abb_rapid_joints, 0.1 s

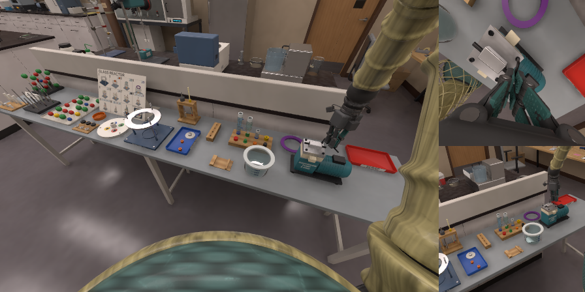R joints 144 4 -29 110 17 -42 133, 628 -491 209, -8 -1 -100, 13 -99 0, 4. Torso joints 625. Base. Head 0 46. Camera 131 0 695, 70 0 -72, 0 -100 0
MoveAbsJ [144.1,4.0,-28.9,109.6,17.0,-41.8,133.0], vmax, fine, tool0;
g_MoveTo 3.8;
Set_torso [624.9];
Set_base [0.0,0.0,0.0];
Set_head [0.1,45.9];

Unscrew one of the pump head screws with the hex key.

MoveAbsJ [146.0,9.3,-25.4,108.5,5.2,-39.1,114.9], vmax, fine, tool0;
g_MoveTo 0.0;
Set_base [0.1,0.0,0.0];
